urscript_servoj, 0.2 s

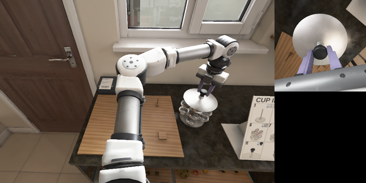R joints 10 103 89 80 77 93 -29, 613 -453 211, 0 0 -100, -87 -49 0, 32. Torso joints 644. Base. Head -15 43. Camera 250 -21 641, 71 -19 -68, -26 -97 0
servoj([0.1664, 1.7982, 1.5528, 1.4001, 1.3508, 1.6226, -0.5114])
rq_move(180)
set_torso([0.644])
set_base([0.000, 0.000, 0.0000])
set_head([-0.2632, 0.7494])

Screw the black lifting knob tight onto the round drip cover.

servoj([0.1665, 1.7929, 1.5449, 1.4060, 1.3647, 1.6251, -0.3437])
rq_move(252)
set_base([0.000, 0.000, -0.0001])
